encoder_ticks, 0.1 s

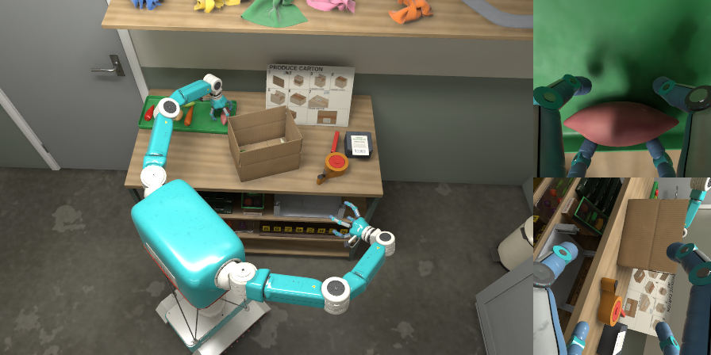R joints 81 77 -84 70 -8 80 128, 520 -319 166, -1 93 -37, 69 28 67, 110, tips 0 -62 123, 62 0 123, 0 62 123, -62 0 124. L joints 93 68 -108 50 -54 72 78, 577 519 37, 9 -11 -99, 8 99 -10, 81, tips 0 47 123, 47 0 123, 0 -47 123, -46 0 123. Torso joints 362. Base. Camera -206 -681 1642, 36 40 -84, 74 -67 0
2969,2927,1096,2839,1959,2958,3509,110,0,-62,123,62,0,123,0,62,123,-62,0,124,3104,2823,816,2622,1439,2865,2939,81,0,47,123,47,0,123,0,-47,123,-46,0,123,362,0,0,2048

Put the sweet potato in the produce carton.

2969,2927,1096,2839,1959,2958,3509,111,0,-62,123,62,0,123,0,62,123,-62,0,124,3102,2826,816,2625,1438,2863,2938,81,0,47,123,47,0,123,0,-47,123,-47,0,123,362,0,0,2048
